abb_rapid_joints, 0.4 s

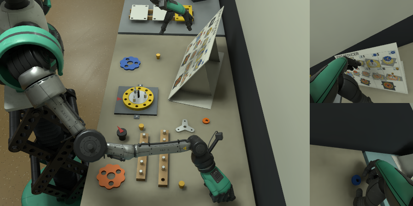R joints 27 44 -17 63 14 -66 63, 516 -564 16, -1 0 -100, 48 -88 -1, 20, tips 16 22 107, 17 72 108, 6 44 74, -10 40 66, -22 39 60. L joints 101 24 -92 90 65 -78 70, 555 8 313, 0 0 -100, -100 0 0, 96, tips 15 12 123, 21 -106 124, 4 -106 125, -13 -107 122, -28 -104 102. Torso joints 362. Base. Camera 141 -1041 1051, 21 67 -72, 95 -30 0
T_ROB_R: MoveAbsJ [26.8,44.0,-17.2,63.3,14.2,-65.5,62.7], vmax, fine, tool0;
T_ROB_R: g_MoveTo 20.4;
T_ROB_R: Set_thumb [16.4,22.2,107.0];
T_ROB_R: Set_index [17.0,71.6,107.8];
T_ROB_R: Set_middle [6.3,43.7,74.4];
T_ROB_R: Set_ring [-9.9,40.1,66.2];
T_ROB_R: Set_little [-21.6,39.3,59.6];
T_ROB_L: MoveAbsJ [101.5,23.7,-92.1,90.1,64.7,-77.6,69.7], vmax, fine, tool0;
T_ROB_L: g_MoveTo 96.0;
T_ROB_L: Set_thumb [15.1,12.0,123.1];
T_ROB_L: Set_index [21.1,-105.7,124.2];
T_ROB_L: Set_middle [4.0,-106.2,125.3];
T_ROB_L: Set_ring [-12.5,-106.9,121.6];
T_ROB_L: Set_little [-28.1,-104.4,102.2];
Set_torso [362.5];
Set_base [0.0,0.0,0.0];

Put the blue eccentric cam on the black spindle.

T_ROB_R: MoveAbsJ [30.1,41.4,-18.8,55.5,13.5,-59.7,59.8], vmax, fine, tool0;
T_ROB_R: g_MoveTo 20.9;
T_ROB_R: Set_thumb [16.5,22.3,107.0];
T_ROB_R: Set_index [17.0,71.7,107.8];
T_ROB_R: Set_middle [6.9,43.7,74.0];
T_ROB_R: Set_ring [-9.9,39.6,65.8];
T_ROB_R: Set_little [-21.4,39.3,59.7];
T_ROB_L: MoveAbsJ [101.5,23.7,-92.1,90.2,64.7,-77.6,69.8], vmax, fine, tool0;
